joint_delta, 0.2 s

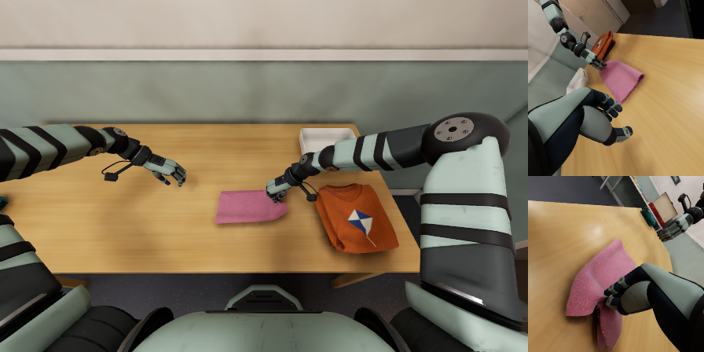R joints 118 20 34 102 2 -24 -92, 458 -40 55, 1 0 -100, -4 100 0, 0, tips 11 29 105, 19 40 105, 2 42 107, -11 38 102. L joints 137 43 9 89 5 -58 -115, 481 310 126, 0 1 -100, 1 100 1, 28, tips 12 -19 104, 18 -60 105, 4 -59 105, -10 -60 102. Torso joints 691. Base. Head 0 52. Camera 130 1 617, 61 0 -79, 0 -100 0

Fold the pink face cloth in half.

R493505492493496491492500t505524490i497488494m502490495r500500500 L500500500500500500500501t500500501i500500500m500500500r500500500 B500500500
